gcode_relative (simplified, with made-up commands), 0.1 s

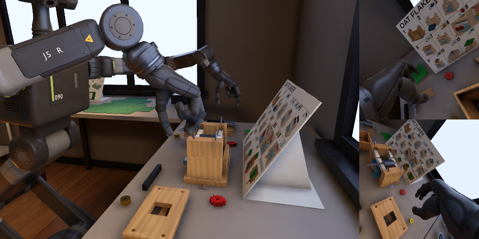R 574 -251 221, 0 0 -100, 85 53 0, 26, tips 15 26 125, 24 67 125, 6 67 125, -10 40 66, -21 39 59. L 641 300 162, 0 0 -100, -100 0 0, 42, tips 15 -8 125, 15 -86 125, 6 -44 74, -10 -40 66, -22 -39 59. Base. Camera 699 -708 377, -25 93 -28, 97 25 -2

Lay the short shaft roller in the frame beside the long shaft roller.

T1 G91 G1 X0.0 Y0.0 Z0.0 A0.0 B0.0 C0.0 S26.0
T2 G91 G1 X0.4 Y23.5 Z-11.7
